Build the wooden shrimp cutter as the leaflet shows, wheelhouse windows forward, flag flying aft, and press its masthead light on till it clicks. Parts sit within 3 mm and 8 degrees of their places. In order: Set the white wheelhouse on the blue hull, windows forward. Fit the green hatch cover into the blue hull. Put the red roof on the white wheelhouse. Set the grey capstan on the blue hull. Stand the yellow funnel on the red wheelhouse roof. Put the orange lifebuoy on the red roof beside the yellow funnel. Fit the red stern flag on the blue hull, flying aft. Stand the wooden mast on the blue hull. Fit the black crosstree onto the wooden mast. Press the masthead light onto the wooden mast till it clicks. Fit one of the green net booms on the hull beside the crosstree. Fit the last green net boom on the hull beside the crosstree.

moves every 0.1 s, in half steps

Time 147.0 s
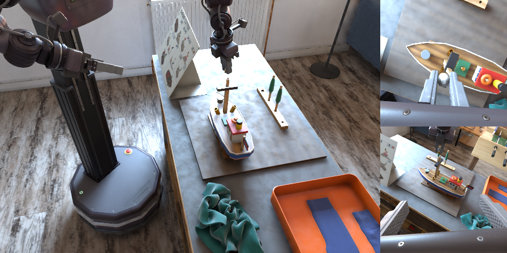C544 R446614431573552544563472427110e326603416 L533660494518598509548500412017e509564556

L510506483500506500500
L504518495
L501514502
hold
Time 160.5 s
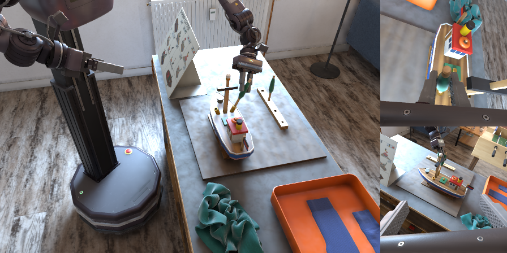C544 R446614431573552544563472428110e326603416 L551684494488566426410462480019e506586579

L497500502
hold
hold
L498498501500500500514
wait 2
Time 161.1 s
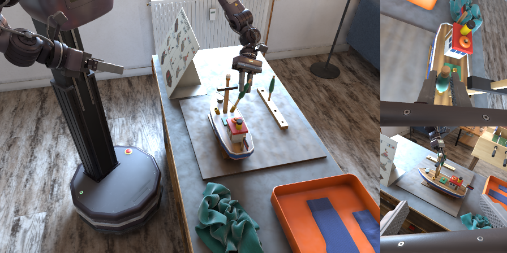C544 R446614431573552544563472428110e326603416 L551684494489566426410462480028e506587579

hold
hold
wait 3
L500486517
L501472533
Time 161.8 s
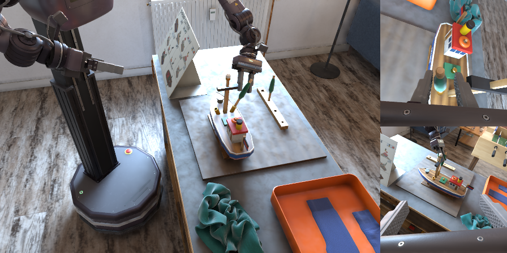C544 R446614431573552544563472428110e326603416 L551683495489566426410462480033e506586580

L506458550500498500500
L511456561502494499506
L525478560504484492500
L535504554506474488500
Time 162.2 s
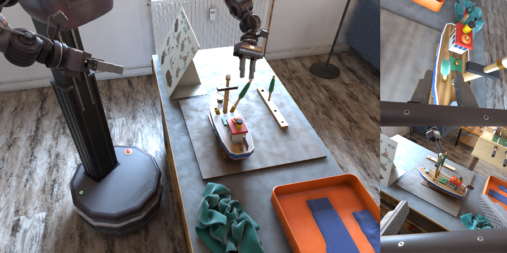C544 R446614432573552544563472428110e326603416 L554676507495567426410464473033e503580590

L542520546508468487500
L544526545510466486500
L541528544511466485500
L541526544511466485500
